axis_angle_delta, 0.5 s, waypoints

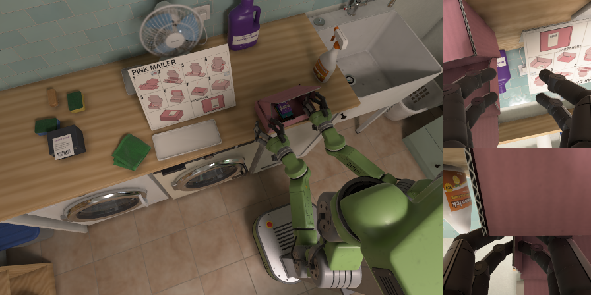R 585 -105 1010, 100 -4 -2, 5 100 3, 0, tips 19 -10 144, 18 3 144, -18 7 144, -18 -6 145. L 512 152 1023, 96 8 -26, -2 97 22, 55, tips 19 36 146, 18 -35 147, -18 -35 146, -18 35 146. Base. Camera 114 508 2021, 34 -14 -93, -33 -94 2

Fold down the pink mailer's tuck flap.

right position: 0.0 0.0 0.0; rotation: -1.00 0.02 -0.09 0.6; thumb: 0.0 2.2 -1.2; index: 0.1 -3.5 -2.7; middle: 0.1 -3.0 -2.0; ring: 0.1 4.0 -3.3
left position: 1.6 2.0 3.3; rotation: 0.64 0.71 -0.29 21.0; gripper: 5.5; thumb: 0.0 0.0 0.0; index: 0.0 0.0 0.0; middle: 0.0 0.0 0.0; ring: 0.0 0.0 0.0
base: 0.0 0.0 0.0
